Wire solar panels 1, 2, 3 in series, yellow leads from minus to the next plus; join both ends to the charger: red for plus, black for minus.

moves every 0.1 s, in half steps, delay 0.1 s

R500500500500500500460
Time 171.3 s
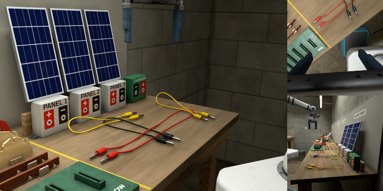C515 R505516428499600500592500539110e594444400

R497508512502504500460
R492520531504512502460
R487540557505522505460
R482554580507532505460
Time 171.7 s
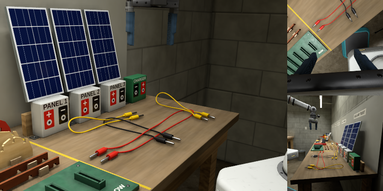C515 R504519432498600502594501534085e592444401

R480564596509536505460
R477568600511538505461
R479568600511538505500
R479566600512540503500
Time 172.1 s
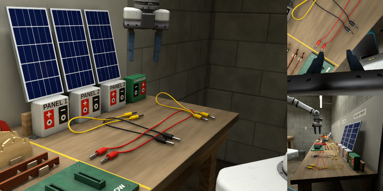C515 R500533454496599510600503506044e580445408

R479566602514540504500
R479568600514540504500
R479568600514538502500
R479566602514538500500
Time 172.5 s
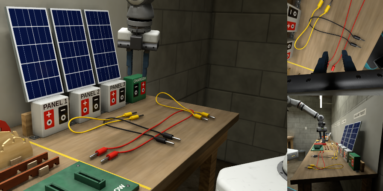C515 R496547474499598519597505478032e568450418

R479566602514540500500
R479566600512540500500
R481568600512540500500
R479568600514540498500
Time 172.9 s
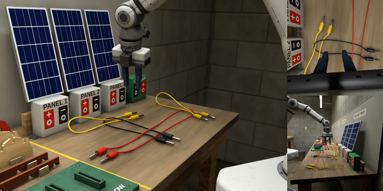C515 R493559493505597525589507456032e557457428

R482566596514538498500
R482566591512536498500
R487564571508528497500
R488560545506518499500
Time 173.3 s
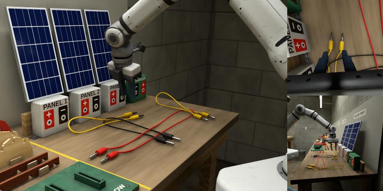C515 R489575513516594530574509433032e542474444

R492540519
R497516506502502500500
hold
hold
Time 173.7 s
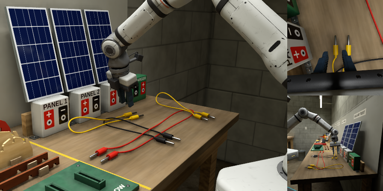C515 R488580516517594531571510431032e540478446

R500502500
R500514502500496500500
R501530504500494500500
R501542504500492500500
R501544504500494500500
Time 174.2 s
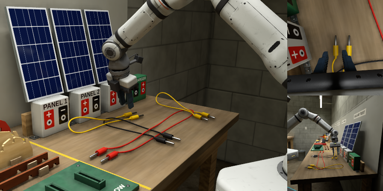C515 R488584517516593532573510433032e539480448

R499540504500496500500
R499532504
R498518502
hold
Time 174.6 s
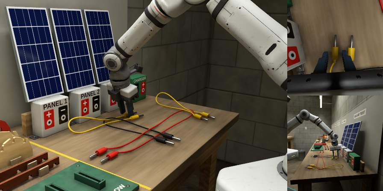C515 R488592517515593532575510435033e537483450

hold
R500502500500500500467
hold
hold
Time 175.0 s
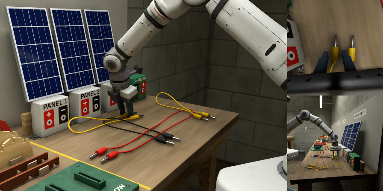C515 R488592517515593532575510435032e537483450

hold
hold
hold
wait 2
R501480496500498500500
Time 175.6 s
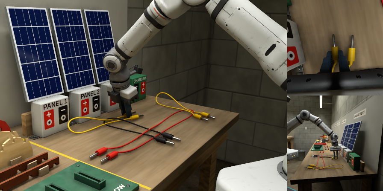C515 R488592517515593532575510435014e537483450

R498460488500492500500
R488444466500472500500
R475444444498448498500
R463454429497430496500
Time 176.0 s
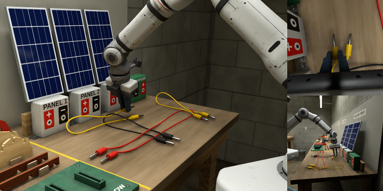C515 R486584513511593534583510445014e539478446

R458466422497424496500
R454478418499420496500
R454480416499418496500
R457486414499418494500
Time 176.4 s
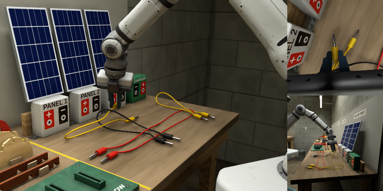C515 R476577494493594534600506504014e543467434

R454490416501420496500
R455498414501420496500
R454502416501418496500
R449510423502420496500
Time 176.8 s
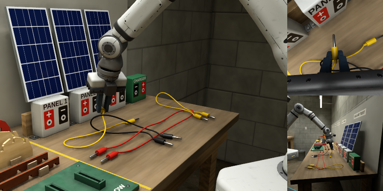C515 R467576477479594527582502558014e544464427

R446518435502428498500
R450526465500452498500
R458526497500478500500
R475520509500492500500
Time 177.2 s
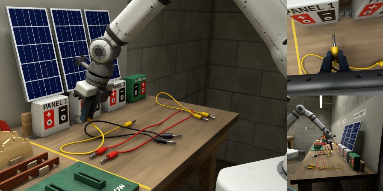C515 R458580469472594519557500582014e541466426

hold
hold
hold
hold
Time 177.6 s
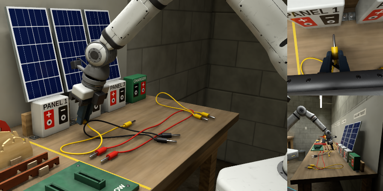C515 R455582470471594519555500583014e538469427

R489502507
R476504511
R470506514
R472504513
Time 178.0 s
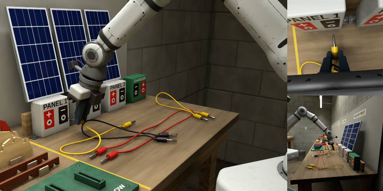C515 R452583472472594519555500583014e535472428

R478500511
R483500510
R485500510
R487500508
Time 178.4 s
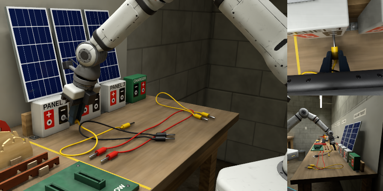C515 R447583474471594519555500583014e533474430

R493500505
hold
hold
R491498505
R485498510
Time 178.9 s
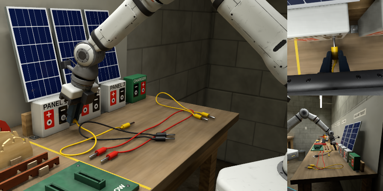C515 R447583474471594519555500583014e532475430

R478500515
R478500515
R478500513
R478500515
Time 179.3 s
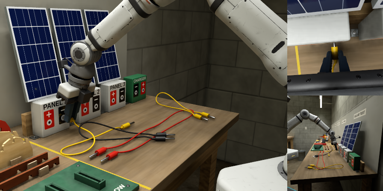C515 R443583477472594518555500583014e530478431

R480500514
R480500512
R480500514
R480500512
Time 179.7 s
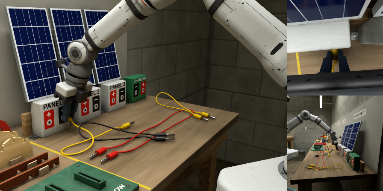C515 R442583477474595517555500584014e529480432

R487500508
R494500503
R498500500
R502500498
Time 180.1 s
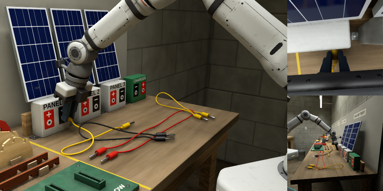C515 R442583477473595518555500584014e529479432

hold
hold
R502498498500502500518
hold
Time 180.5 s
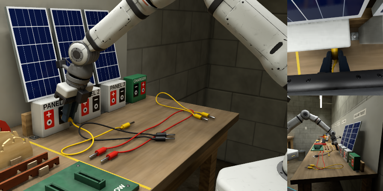C515 R442583477471594519555500583014e530478432

hold
R502498498500500500500
hold
hold
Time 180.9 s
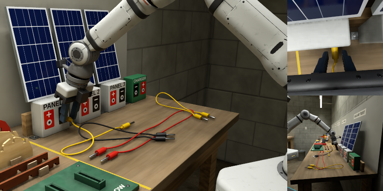C515 R442583477471594519555500583032e530478431

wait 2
R513482492
R530464486500506500500
R554452489502528500500
R570456501502552500500
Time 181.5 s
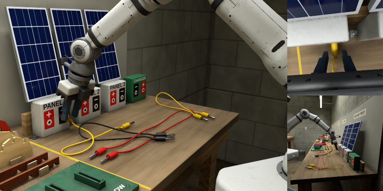C515 R447578475472594520558500581032e535472429

R575468516504572502500
R575480526504584502500
R573492529504592501500
R573498529506592501500
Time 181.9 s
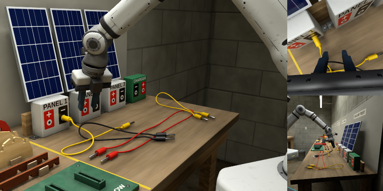C515 R460573478482593532587500549032e540467426

R575504528506592501500
R575508526506592499500
R575514526506592499500
R570522521506588499500
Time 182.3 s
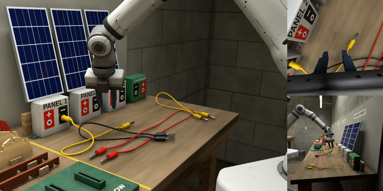C515 R477573484509592539597500478032e540467428

R557534515504568499500
R535542509502544498500
R516530504500520498500
hold
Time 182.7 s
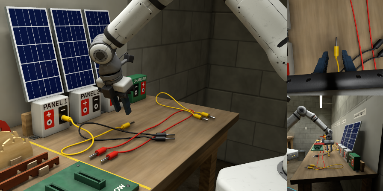C515 R487581487525591534579500439032e537471432

hold
R500498498500500500500
R500502500
R500514500500502500500
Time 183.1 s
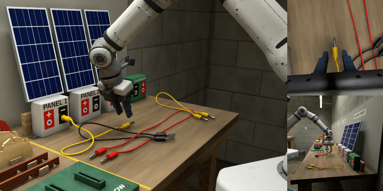C515 R488581487526591533579500438032e537472432

R500528502500506500500
R500538502500506500500
R502540502500504500500
R502538502
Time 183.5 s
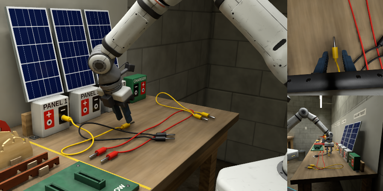C515 R488588487527591532577500436032e534475434

R500532500
R500518500
hold
hold
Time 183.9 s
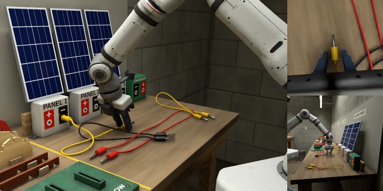C515 R488592487527591532577500436032e532477435

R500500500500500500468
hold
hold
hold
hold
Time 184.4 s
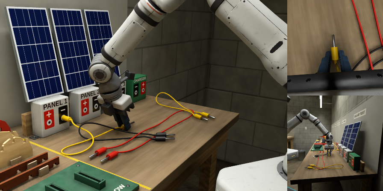C515 R488592487528591532577500436015e532478435

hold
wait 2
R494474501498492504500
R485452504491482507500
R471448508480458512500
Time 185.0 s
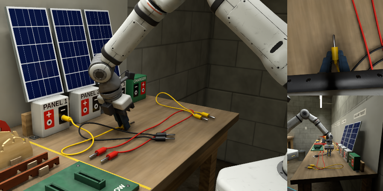C515 R487589488525591532579500439014e535475434

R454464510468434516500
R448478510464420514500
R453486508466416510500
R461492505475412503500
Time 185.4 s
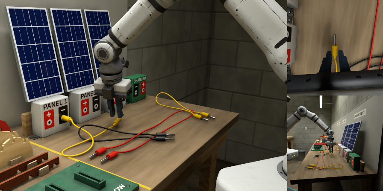C515 R478582490505598519598499480009e539472437

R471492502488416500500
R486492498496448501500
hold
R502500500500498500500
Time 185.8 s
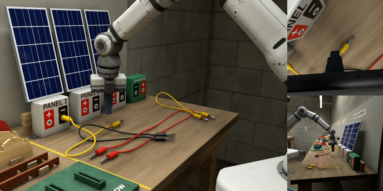C515 R473581490497599511597500526000e540473439

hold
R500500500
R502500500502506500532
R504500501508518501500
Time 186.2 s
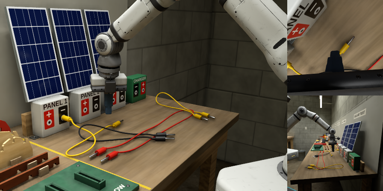C515 R473581490497599511597500525000e540473439

R510500501516534502500
R516498502524550503500
R520500503530560500500
R522500503531564496500
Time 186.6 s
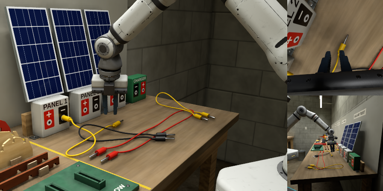C515 R476581491502597526600500493029e540471435

R520498503529560496500
R518498502523548495500
R512498500515532496500
R506500501506516497500
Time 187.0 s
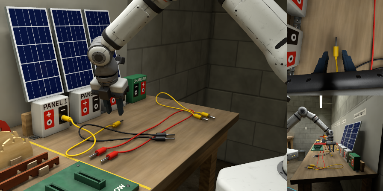C515 R480581491516591538592500460032e536473432

hold
hold
R500500498500500500500
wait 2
R500514500500502500500
R500528502
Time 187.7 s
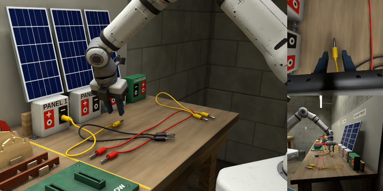C515 R480581491518591538591500458032e535474432

R498540502500504500500
R500542502
R500538500
R500530500
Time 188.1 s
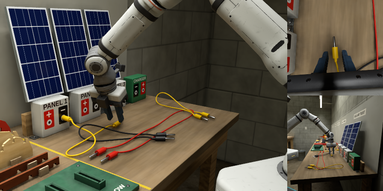C515 R480588491519591538590500456032e532477434

R500516500
hold
hold
R500500498500500500468
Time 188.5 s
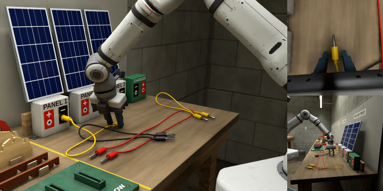C515 R480592491519591538590500456032e531479435

hold
R500500500
hold
hold
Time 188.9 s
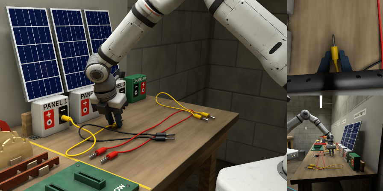C515 R480592491519591538590500456015e531479435

hold
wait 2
R498478498498496502500
R496456498494488503500
R493450493479466507500
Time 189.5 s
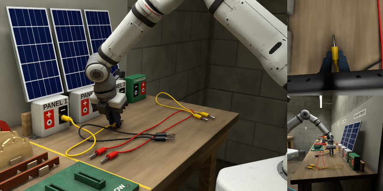C515 R479590491517591537591500458014e533476434

R491460491467444508500
R489472489463430507500
R488482486465424504500
R490490487478420501500
